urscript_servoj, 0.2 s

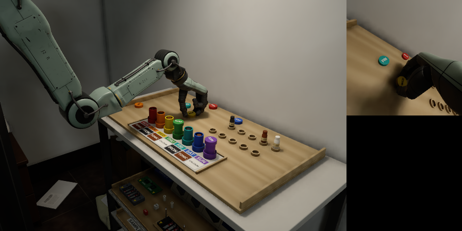R joints -37 14 100 -5 -77 8, 549 354 36, 0 0 -100, 88 48 0, 33, tips 19 27 149, 31 79 150, 8 79 150, -13 49 79. Torso joints 613. Base. Camera 485 -733 528, -1 90 -43, 100 1 0
servoj([-0.6426, 0.2485, 1.7379, -0.0853, -1.3500, 0.1342])
rq_move(183)
set_thumb([0.019, 0.027, 0.149])
set_index([0.031, 0.079, 0.150])
set_middle([0.008, 0.079, 0.150])
set_ring([-0.013, 0.049, 0.079])
set_torso([0.613])
set_base([0.000, 0.000, 0.0000])

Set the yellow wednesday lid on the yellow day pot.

servoj([-0.6377, 0.2570, 1.8083, -0.0821, -1.4236, 0.1226])
rq_move(220)
set_thumb([0.020, 0.041, 0.146])
set_index([0.030, 0.072, 0.149])
set_middle([0.008, 0.076, 0.148])
set_ring([-0.013, 0.049, 0.076])
set_base([0.000, 0.000, 0.0005])
